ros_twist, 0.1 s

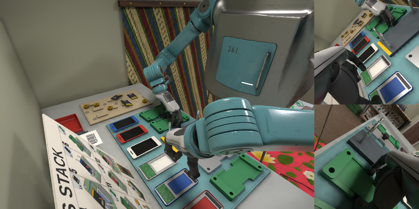R 378 -108 10, 0 0 -100, 0 100 0, 35, tips 15 12 111, 15 81 112, 6 43 74. L 546 128 99, 0 0 -100, 1 100 0, 40, tips 15 -9 116, 15 -85 117, 6 -43 74. Base. Camera 752 322 443, -49 -70 -52, -82 57 0

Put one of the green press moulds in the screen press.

right_twist: {linear: {x: 0.000, y: 0.000, z: 0.000}, angular: {x: 0.00, y: 0.00, z: 0.00}}
right_gripper: {position: 0.034}
right_thumb: {thumb_x: 0.005, thumb_y: 0.015, thumb_z: -0.020}
right_index: {index_x: 0.007, index_y: -0.016, index_z: -0.021}
right_middle: {middle_x: 0.000, middle_y: 0.000, middle_z: 0.000}
left_twist: {linear: {x: 0.000, y: 0.000, z: 0.000}, angular: {x: 0.00, y: 0.00, z: 0.00}}
left_gripper: {position: 0.040}
left_thumb: {thumb_x: 0.000, thumb_y: 0.000, thumb_z: 0.000}
left_index: {index_x: 0.000, index_y: 0.000, index_z: 0.000}
left_middle: {middle_x: 0.000, middle_y: 0.000, middle_z: 0.000}
cmd_vel: {linear: {x: 0.000, y: 0.000}, angular: {z: 0.00}}
